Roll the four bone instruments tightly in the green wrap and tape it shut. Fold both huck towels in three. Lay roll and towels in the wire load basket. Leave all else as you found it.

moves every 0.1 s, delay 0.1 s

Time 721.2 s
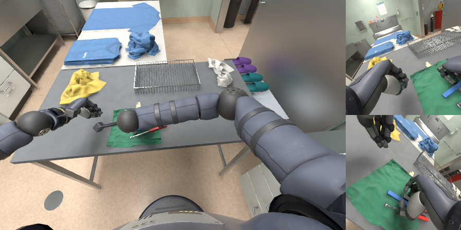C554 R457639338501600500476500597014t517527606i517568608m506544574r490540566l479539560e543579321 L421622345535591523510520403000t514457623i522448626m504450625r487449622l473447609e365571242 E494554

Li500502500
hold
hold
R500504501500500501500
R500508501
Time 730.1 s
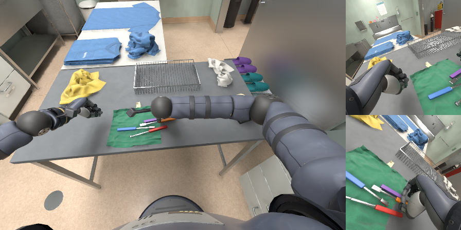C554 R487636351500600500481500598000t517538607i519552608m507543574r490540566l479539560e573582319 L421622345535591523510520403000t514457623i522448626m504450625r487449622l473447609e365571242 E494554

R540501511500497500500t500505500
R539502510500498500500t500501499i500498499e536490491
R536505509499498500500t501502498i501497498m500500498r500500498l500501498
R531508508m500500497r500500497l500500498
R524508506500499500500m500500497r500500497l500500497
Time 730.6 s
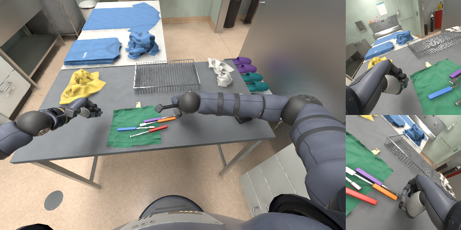C554 R507638357499600499477501597000t518540607i520551608m507543573r490540564l479539558e592578313 L421622345535591523510520403000t514457623i522448626m504450625r487449622l473447609e365571242 E494554

R517506504m500500497r500500497l500500498
R509504502m500500497r500501498l500501498
Rr500501498
hold
hold
R499501500500499499500t500502499i500498499
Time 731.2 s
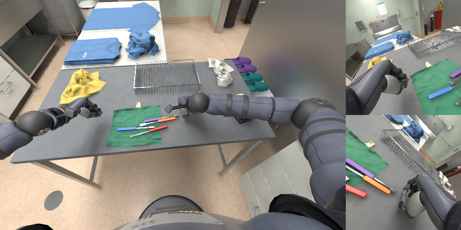C554 R512640358499600500476500597000t518540606i520551608m507543569r490541561l478540556e596578311 L421622345535591523510520403000t514457623i522448626m504450625r487449622l473447609e365571242 E494554

R499503500t500500499i500501499m500500502r500500502l501500501
R500506500t500498500i499505500m500500505r500500503l501499503
R500509500t500497500i499506500m500500502r500501503l500499504
R500509500t500498500m500500502r500500502
R500508500m499500502r500500502
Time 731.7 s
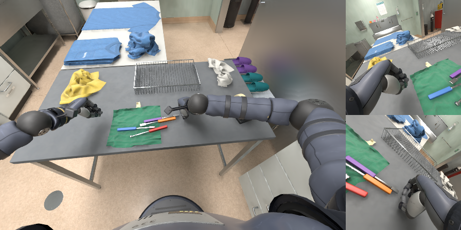C554 R512643358500600500475501597000t518538606i519556608m507543572r490541564l479539559e595580311 L421622345535591523510520403000t514457623i522448626m504450625r487449622l473447609e365571242 E494554

R500508500
R500508500r500499501
R500506500r500499501
R499503500
R499501500
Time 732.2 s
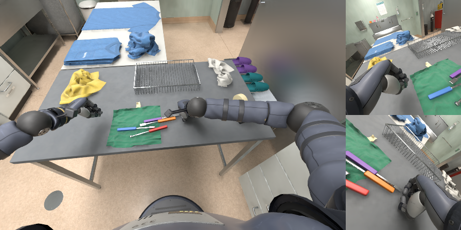C554 R512647358500600500475501597000t518537606i519557608m506543574r490540566l478539560e594582311 L421622345535591523510520403000t514457623i522448626m504450625r487449622l473447609e365571242 E494554

hold
hold
R499500500
R497500499501500500500
R495500499
R493500498e495498504
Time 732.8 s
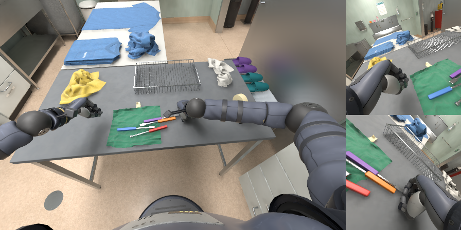C554 R510647358500600500475500597000t518537606i519557608m506543574r490540566l478539560e593582311 L421622345535591523510520403000t514457623i522448626m504450625r487449622l473447609e365571242 E494554

R493500499
R493500499
R493500498
R493500498
R494500498
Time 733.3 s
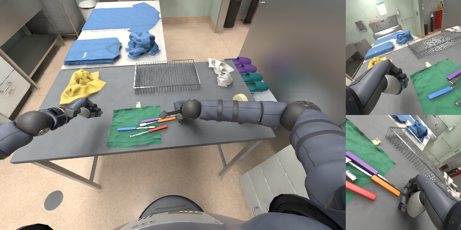C554 R506647357500600500475500597000t518537606i519558608m506543574r490540566l478539560e590582313 L421622345535591523510520403000t514457623i522448626m504450625r487449622l473447609e365571242 E494554

R493500497
R493499497
R493499497
R493500497
R493500497
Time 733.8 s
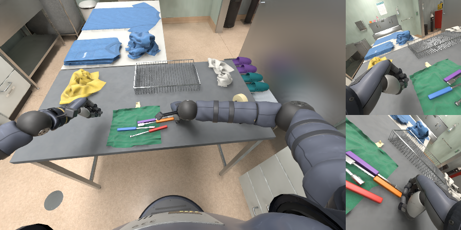C554 R503647355500600500476500597000t518537606i519558608m506543574r490540566l478539560e587584313 L421622345535591523510520403000t514457623i522448626m504450625r487449622l473447609e365571242 E494554

R493500497
R493500497
R494500497
R494500498
R493500497
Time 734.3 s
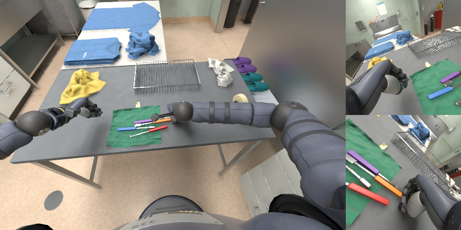C554 R499647354500600500476500597000t518537606i519558608m506543574r490540566l478539560e584585314 L421622345535591523510520403000t514457623i522448626m504450625r487449622l473447609e365571242 E494554

R493500497
R494500497 Lt500499499
R495500498
R496500498
R497500499
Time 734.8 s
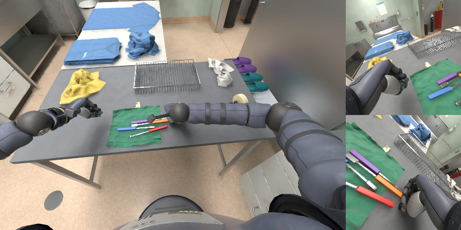C554 R496647353500600500476500597000t518537606i519558608m506543574r490540566l478539560e581586314 L421622345535591523510520403000t514457622i522448626m504451625r487449622l473447609e365571242 E494554

R498500499
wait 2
Lt500498500
hold
R499500500
R497500500500501500500
R494499499500502500500
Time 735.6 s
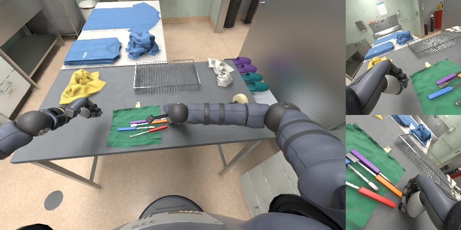C554 R495647352500600500476500597000t518537606i519558608m506543574r490540566l478539560e580586315 L421622345535591523510520403000t514457623i522448626m504450625r487449622l473447609e365571242 E494554

R493499498500502500500
R492500498500502500500
R492500498500503500500e491500503
R492500498500503501500
R493499498500502500500
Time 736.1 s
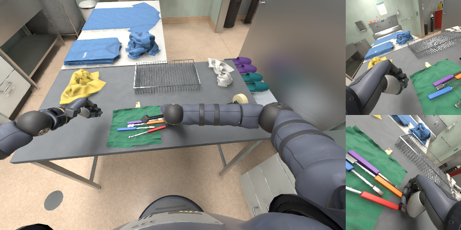C554 R491647352500600500480500598000t518537606i519558608m506543574r490540566l478539560e576587316 L421622345535591523510520403000t514457623i522448626m504450625r487449622l473447609e365571242 E494554

R493500498500502500500
R493499499500502500500
R492499498
R492499499500501500500
R492499499500501500500
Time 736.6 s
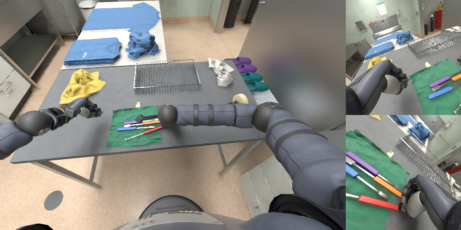C554 R487646351500600500483500599000t518537606i519558608m506543574r490540566l478539560e571588316 L421622345535591523510520403000t514457623i522448626m504450625r487449622l473447609e365571242 E494554

R493499498500501500500
R493500498500501500500
R493500499500501500500
R493500499
R494500499
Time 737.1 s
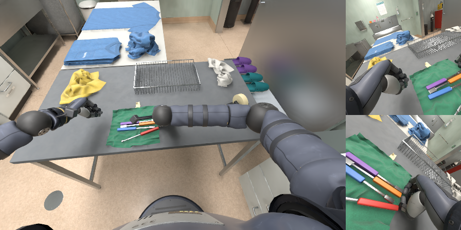C554 R483646350500600500485500599000t517537606i519558608m506543574r490540566l478539560e567589316 L421622345535591523510520403000t514457623i522448626m504450625r487449622l473447609e365571242 E494554

R495500499500501500500
R496499499
hold
R500500500
hold
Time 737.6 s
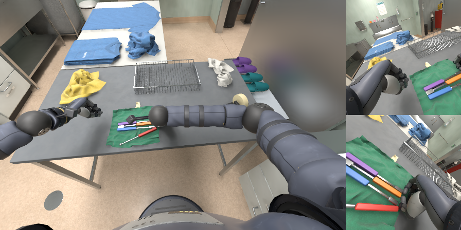C554 R481646349500600500486500599000t517537606i519558608m506543574r490540566l478539560e566589316 L421622345535591523510520403000t514457623i522448626m504450625r487449622l473447609e365571242 E494554

hold
R502495500t500495500i499505500
R503490500500499500500t500491501i499509500
R503487499500498500500e506491504
R503486496500497500500t500495500e507490504
R502487493500495500500
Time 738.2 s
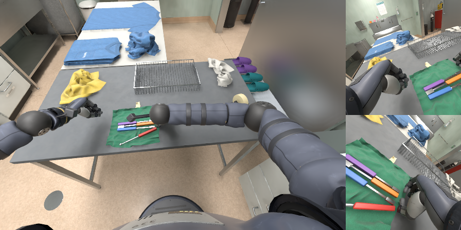C554 R482643349500600500485500599009t517530607i518565608m506543574r490540566l478539560e567587317 L421622345535591523510520403000t514457623i522448626m504450625r487449622l473447609e365571242 E494554

R501488491500494500500
R500491488500493500500
R499492487500493500500
R499494486500494500500
R499496486500496500500
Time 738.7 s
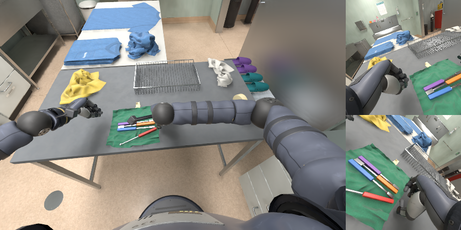C554 R482637343500600500473500596012t518528606i518566608m506543574r490540566l478539560e571585318 L421622345535591523510520403000t514457623i522448626m504450625r487449622l473447609e365571242 E494554

R499498488
R499499491500498500500
R499500495
hold
hold
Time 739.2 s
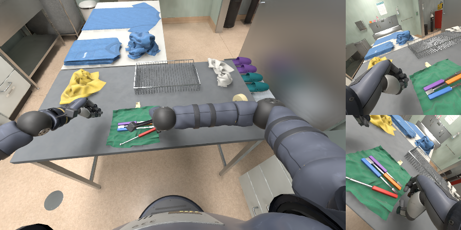C554 R482636339500600501469499595012t518528606i518566608m506543574r490540566l478539560e571585318 L421622345535591523510520403000t514457623i522448626m504450625r487449622l473447609e365571242 E494554

R494501498499499500500t500498500i500502500
R487502495499498500500
R481502493499496500500i500501500e484500503
R478502491500494500500e482499503
R477502491500494500500e481501502
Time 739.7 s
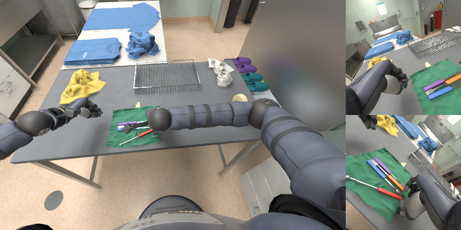C554 R476637336500600499464501593014t518526606i518568608m506543574r490540566l478539560e565585319 L421622345535591523510520403000t514457623i522448626m504450625r487449622l473447609e365571242 E494554

R477503490500494500500e481502501
R480505491500494500500
R484507493500494500500
R490509495500496500500
R494508496500497501500
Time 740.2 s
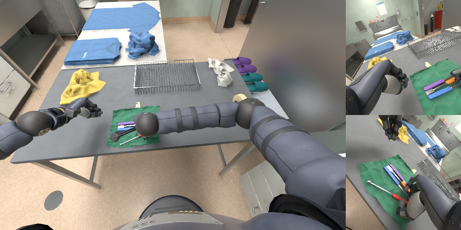C554 R465640332500600499454501589014t518526606i518568608m506543574r490540566l478539560e557587318 L421622345535591523510520403000t514457623i522448626m504450625r487449622l473447609e365571242 E494554

R498505498
R500502499500499500500
R500500500
hold
hold
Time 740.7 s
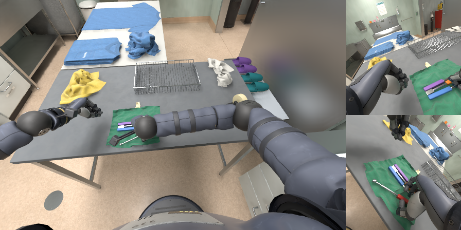C554 R464641331500600499452501588014t518526606i518568608m506543574r490540566l478539560e557588318 L421622345535591523510520403000t514457623i522448626m504450625r487449622l473447609e365571242 E494554

hold
R501504500501500500500
R501509500
R501512500
R500511500
R500507500
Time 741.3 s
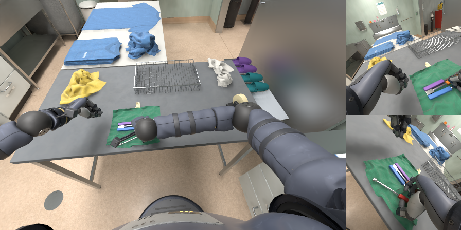C554 R464645331500600500452500588014t518526606i518568608m506543574r490540566l478539560e557590317 L421622345535591523510520403000t514457623i522448626m504450625r487449622l473447609e365571242 E494554

hold
hold
hold
R501501500500500501500i499499500
R501502500
hold
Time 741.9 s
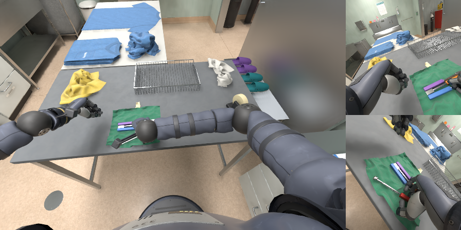C554 R464646331499600500452499588014t518526606i517567608m506543574r490540566l478539560e558590316 L421622345535591523510520403000t514457623i522448626m504450625r487449622l473447609e365571242 E494554

R500501500
hold
R500501500
hold
hold
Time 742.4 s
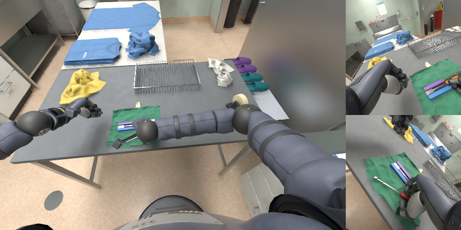C554 R464647331499600500452500588014t518526606i517567608m506543574r490540566l478539560e558591316 L421622345535591523510520403000t514457623i522448626m504450625r487449622l473447609e365571242 E494554

hold
Rt500505500i501495500
R500500500
R500501500i501495500
Ri500495500
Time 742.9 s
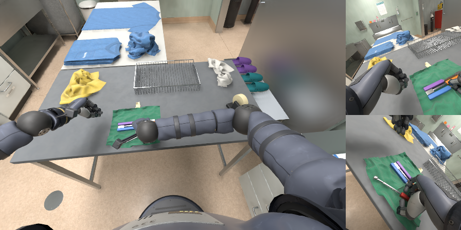C554 R464647331499600500452500588009t518530606i518564608m506543574r490540566l478539560e558591316 L421622345535591523510520403000t514457623i522448626m504450625r487449622l473447609e365571242 E494554

R500501499t500501500i500495500
Rt500502500i500495500 Li499503499
R500501500t500503500i501495500
R500501500t500504500i501495500
Rt500499500i500499500
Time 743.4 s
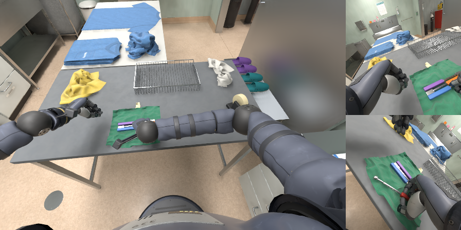C554 R464647331499600500452499588002t518533607i519558608m506543574r490540566l478539560e558591316 L421622345535591523510520403000t514457623i521448626m504450625r487449622l473447609e365571242 E494554

Rt500502498i500497498m500501499r500500499l501500499 Li500503499
Rt501505497i501494497m501500497r500500497l501500497
Rt501507497i501493497
Rm500500497r500500497l501500497
Rm500500497r500500497l501500497
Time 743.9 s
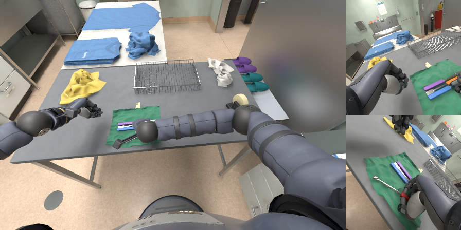C554 R464647331499600500452499588001t518534606i518557608m507543571r490540563l479539557e558591316 L421622345535591523510520403000t514457623i522448626m504450625r487449622l473447609e365571242 E494554

Rt500506497m500500497
Rm500500497r500500497l500500498
Rm500500497r500500497l500500498
R500500500
R500497500m500500497r499501498l500501498
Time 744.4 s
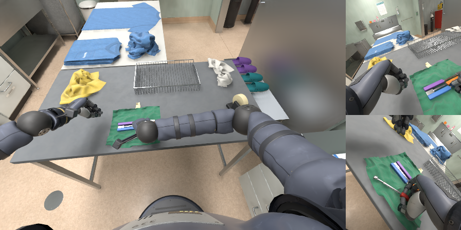C554 R464647331499600500452499588001t518534606i518557608m507543567r491540559l479539553e557591316 L421622345535591523510520403000t514457623i522448626m504450625r487449622l473447609e365571242 E494554

R500495500
R500492500
R501490500500500499500t501507497i502493496m500501498r500501499l500501499
R501490500
R500491500
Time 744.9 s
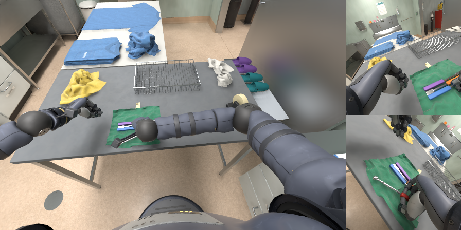C554 R465644331500600500452500588001t518534606i519557608m507544563r490541557l479541552e557589317 L421622345535591523510520403000t514457623i522448626m504450625r487449622l473447609e365571242 E494554

R499492500m500501500r500501499l500501499
R500493500
R500494500
R500496500
hold
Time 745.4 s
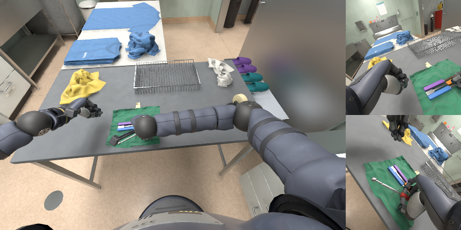C554 R464640331500600500452500588002t518534606i520557608m507545563r490542556l478542551e557588318 L421622345535591523510520403000t514457623i522448626m504450625r487449622l473447609e365571242 E494554

Lt501498500
hold
hold
R500500503500503500500
R499499505500505499500
R498499507500508499500
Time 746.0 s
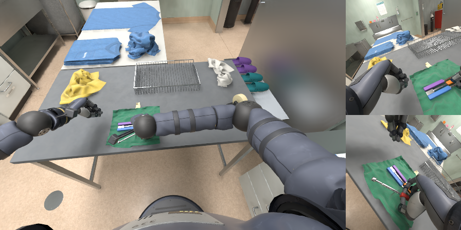C554 R464640332501600500456500590002t518534606i520557608m507545563r490542556l478542551e556588318 L421622345535591523510520403000t514457623i522448626m504450625r487449622l473447609e365571242 E494554

R497499509501509499500
R498500510501510499500
R497500509500510499500e487499500
R497500509500510499500e487498500
R498500509501510499500e487499499
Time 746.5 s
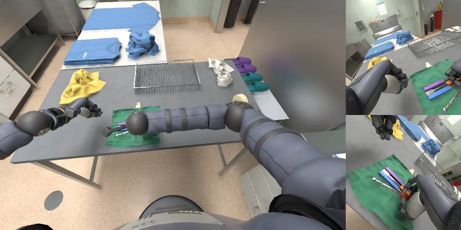C554 R463640337503600500473501596002t518534606i520557608m507545563r490542556l478542551e550588317 L421622345535591523510520403000t514457623i522448626m504450625r487449622l473447609e365571242 E494554

R498500509501511499500
R497500509500511499500
R497499510500510498500
R497500509501509498500 Lt500499499
R498503509501508499500
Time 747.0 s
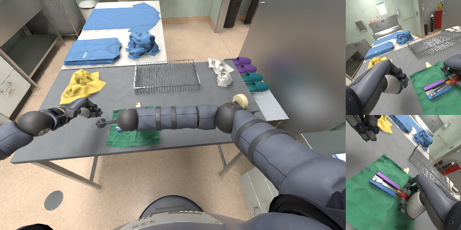C554 R461640343505600500492500600002t518534606i520557608m507545563r490542556l478542551e542589316 L421622345535591523510520403000t514457623i522448626m504450625r487449622l473447609e365571242 E494554

R498507507501506500500
R499509505
R500510502500501500500
hold
R500502500
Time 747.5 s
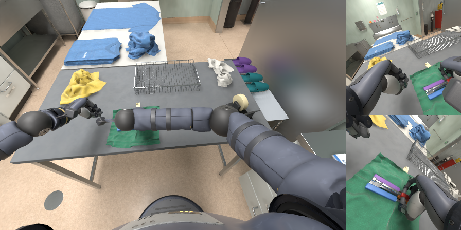C554 R461644345506600500498500600002t518534606i520557608m507545563r490542556l478542551e540590315 L421622345535591523510520403000t514457623i522448626m504450625r487449622l473447609e365571242 E494554

hold
hold
R500501499
R500502499499499500500
R499502499
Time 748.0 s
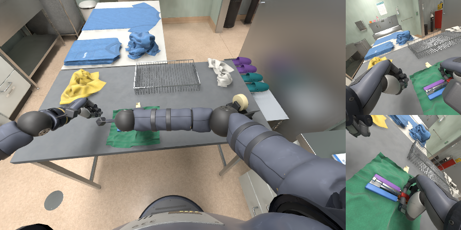C554 R461645345505600500497500600002t518534606i520557608m507545563r490542556l478542551e540591315 L421622345535591523510520403000t514457623i522448626m504450625r487449622l473447609e365571242 E494554

R500503499
R500503499500500500500
hold
hold
R501504500t501503499i500496499
R501505500t500500501i500499500
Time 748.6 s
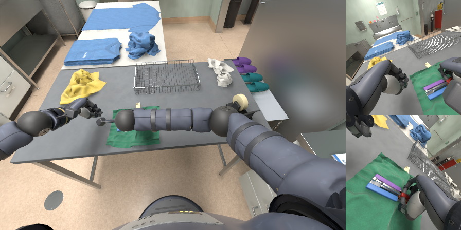C554 R460645345505600500497500600002t518534606i520557608m507545563r490542556l478542551e540591315 L421622345535591523510520403000t514457623i522448626m504450625r487449622l473447609e365571242 E494554

Rt500498500i500502500
Rt500497500i500503500
Rt500496499i500505501
Rt500494500i499509502m500499503r500499502l500499501 Lt500498500
Rt499496500i498510502m500499507r500497503l501498505
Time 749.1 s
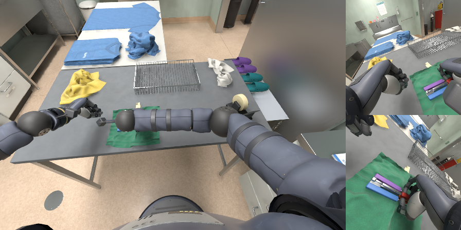C554 R460645345505600500496500600008t518529606i520559606m507545563r490542556l478542551e540591314 L421622345535591523510520403000t514457623i522448626m504450625r487449622l473447609e365571242 E494554

Rt499499500i497510502m500498507r500499506l500499504
Rt500501500i498507502m500499507l501498504
Ri497504501m500500505r500500503l500499504
R501498500i498503502r500500502l501499504
R501492500500501499500r500500502
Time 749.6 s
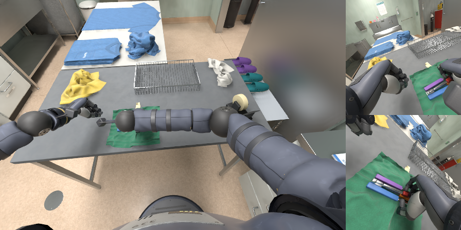C554 R460645345505600500496500600013t517528606i517569608m507543573r490540563l479539558e540591314 L421622345535591523510520403000t514457623i522448626m504450625r487449622l473447609e365571242 E494554

R504485500500501500500i499499501r500500502
R507480498500500502500i501496499r500500502l500500501e510492508
R514481496499499504500r500500502
R520485493499498506500
R525488492499497507500
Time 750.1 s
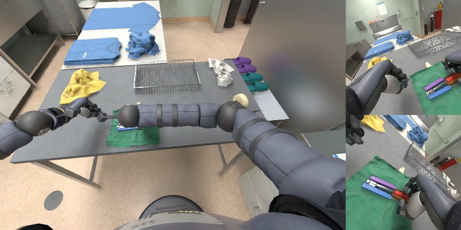C554 R465637343501600500496500600012t518528606i518567608m507544574r490540565l479539559e545588317 L421622345535591523510520403000t514457623i522448626m504450625r487449622l473447609e365571242 E494554

R526489492499497507500i500499500
R524490492500497506500
R521492492500498506500
R517493494499498505500e526497498
R514494496499498503500
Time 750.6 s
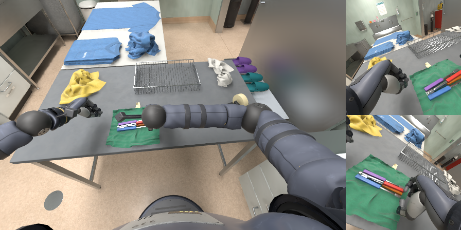C554 R477631339488599499491500600011t518528606i518566608m507544574r490540566l479539559e567589316 L421622345535591523510520403000t514457623i522448626m504450625r487449622l473447609e365571242 E494554

R509496498500499502500
R503499499
hold
hold
hold
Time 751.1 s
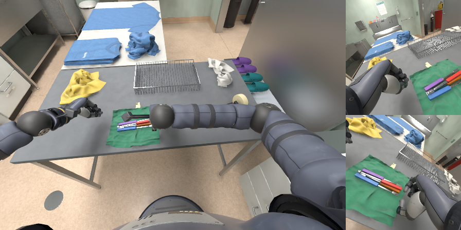C554 R480630338486599499490500599011t518528606i518566608m507544574r490540566l479539559e570589316 L421622345535591523510520403000t514457623i522448626m504450625r487449622l473447609e365571242 E494554

Rt500499502i499502503m500500502
Rt500493510i499510512m499501514r500500503l500500502
Rt502480517i500525517m498515536r499503528l502496514
Rt501467515i502534512m498545547r496530552l499512540
Rt500469507i504527504m499553535r495561550l494546546 Li500502499
Rt498480501i504511500m500543515r496562527l492567526
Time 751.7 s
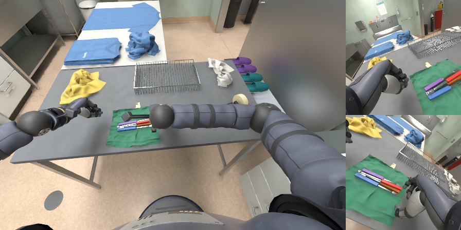C554 R480630338487599499490500599066t519502624i518597626m504570619r488552608l479540589e570589316 L421622345535591523510520403000t514457623i522448626m504450625r487449622l473447609e365571242 E494554

Rt497491499i503505499m500525502r501535505l492554503
Rt497496499m500512500r502515498l498525493 Lt500499499
Rt498501500i500499500m500502499r502504498l500505498
R500500499t499510501i500490501m500489500r501494499l502490504 L501501499t500502500i499500500m500498500r500497500l499497500
R500500498t500512501i500488501r500490499l501491504 L502502497499500501500t500511501i501491501m500489501r500491500l500492501
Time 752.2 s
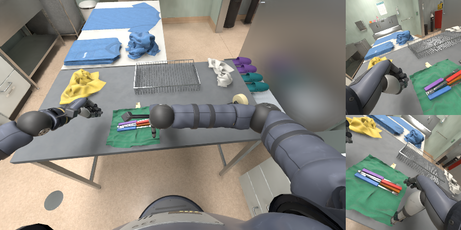C554 R480630338487599499490500599096t515489623i521603625m504603625r488605622l472602604e570589316 L421622345535591523510520403000t514457623i522448626m504450625r487449622l473447609e365571242 E494554

R500501497t500514500i500491499m500488500r500488500 L503502495498500502500t500519501i500487500m500483502r500481500l498483501
R500501496500499501500t500512500i500491499m500488500r500488500l500493502 L504503494497501502500t500520501i500482500m500482500r500485500l499483500
R500501495t500512500i500489500m500488500r500488500l500485502 L504504493497501502500t500513500i499486499m500487499l501488499
R500502495499499501500t500514500i500487500m500488500r500488500l500484501 L504505493497500503500r500494500l502493499
R500502495499498501500t500512500i500488500m500488500r500488500l500488500 L504505493497500503500
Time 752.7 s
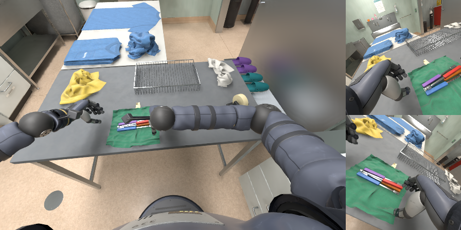C554 R479631336486599498489500599059t515510624i521584625m504583626r488585622l472583609e570590315 L422624342532593518509516402034t514478624i522429626m504430625r487431621l472428609e365572242 E494554

R500501495t500510500i500490500m500495500r500489500l500495500 L505505493497501503500t501500500i499500500
R501501495t500502500i500495500m500494500r500495500l500498500 L505504493497501503500
R500501495500499501500t500502500i500497500r500497500l500499500 L504504493497500502500
R500501496m500498500 L504505493497500502500
R500501496500499501500t500507499i500496499m500498499 L504505492497500503500
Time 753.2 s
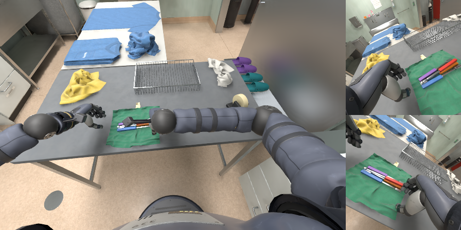C554 R479631334484599497487501599038t515520624i521573625m504573626r488574622l472575609e571590315 L424626338528595514507512401036t515479624i521428625m504428625r487428622l473426609e366572242 E494554

R500502495t500501500i500499500r500499500 L504504492497500503500
R500502495500499501500m499500500 L504504493497501503500
R500503496 L505505493497501502500
R500503497500499500500t500499500 L505505493497500502500
R500503497 L504505493497500503500
